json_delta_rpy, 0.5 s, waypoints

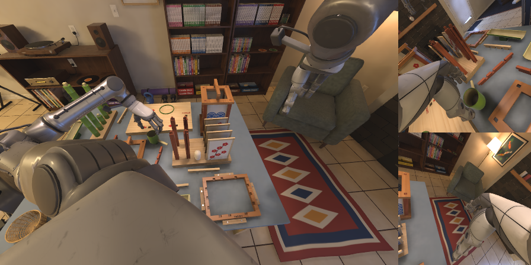R 537 96 377, 0 0 -100, 100 0 0, 104, tips 9 -10 133, 25 112 135, 7 113 135, -11 113 131. L 264 560 111, 0 -1 -100, -47 88 -1, 78, tips 11 -4 134, 25 -98 135, 7 -98 136, -11 -99 131. Base. Head 44 48. Camera 110 58 607, 47 46 -75, 70 -71 0

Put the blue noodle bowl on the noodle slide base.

{"right": {"position": {"x": 0.5, "y": 0.6, "z": -0.3}, "rotation": {"roll": 0.0, "pitch": -0.1, "yaw": 0.0}}, "left": {"position": {"x": -0.9, "y": 0.1, "z": -0.6}, "rotation": {"roll": 0.1, "pitch": 0.3, "yaw": 0.4}, "thumb": {"thumb_x": -0.2, "thumb_y": -0.1, "thumb_z": -0.1}, "index": {"index_x": -0.2, "index_y": -0.5, "index_z": -0.1}, "middle": {"middle_x": 0.0, "middle_y": -0.2, "middle_z": 0.0}, "ring": {"ring_x": 0.1, "ring_y": -0.2, "ring_z": 0.0}}, "base": {"forward": 6.5, "left": 3.6, "turn_left": 8.5}}
